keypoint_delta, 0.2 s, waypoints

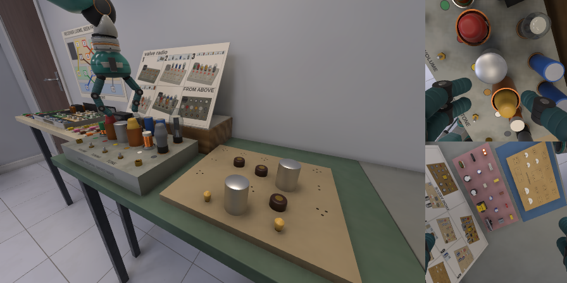R 383 -97 -241, 0 100 0, -66 -1 75, 126, tips 0 -75 146, 12 74 147, -12 74 147. L -269 92 464, 0 100 1, 81 -1 58, 52, tips 0 35 145, 12 -34 146, -12 -34 146. Base. Head 49 23. Camera 237, 0 39 92, 100 0 0

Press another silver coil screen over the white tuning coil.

R500500500 L541490470503501501495501497t500501501i500499500m500500500 B500500500
